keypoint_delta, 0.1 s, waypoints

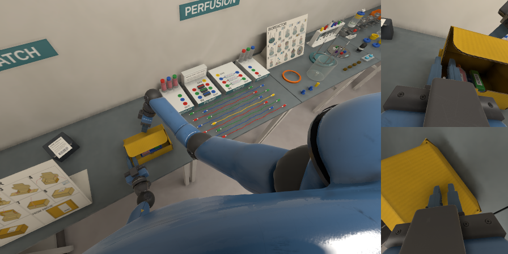R -247 750 441, -36 91 -18, 2 20 98, 16. L -297 771 282, -48 9 87, 87 -4 49, 16. Base. Camera 1668, 0 86 51, 100 0 0

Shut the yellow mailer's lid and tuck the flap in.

R501504498500501505500499496 L506484490502517498502516499 B500501500
